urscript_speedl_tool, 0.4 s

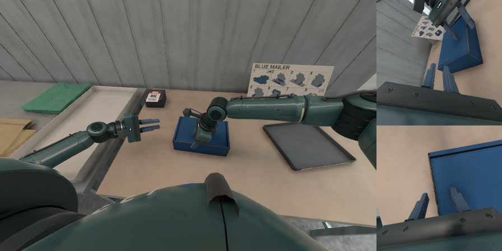R 26 452 331, -33 94 10, 11 -7 99, 52. L -137 394 376, 88 22 42, -5 92 -39, 18. Base. Head 11 47. Camera 539, 0 73 68, 100 0 0

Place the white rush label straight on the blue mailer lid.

speedl(in_tool([0.010, 0.004, -0.095, 0.01, -0.02, 0.00]), a=5) # right
rq_move(186) # right
speedl(in_tool([-0.012, -0.065, 0.030, -0.02, -0.08, -0.01]), a=5) # left
rq_move(196) # left
set_base([0.000, 0.000, 0.000])
set_head([0.00, 0.00])
